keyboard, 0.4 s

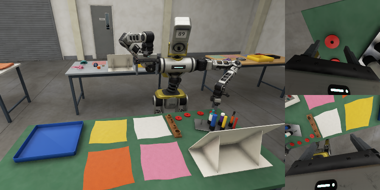R 30 305 922, 0 100 0, -99 0 -11, 110. L 621 693 1141, 0 100 0, -24 0 -97, 79. Base. Camera 738, 0 44 90, 100 -1 0

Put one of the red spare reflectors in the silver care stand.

L> f4 w1
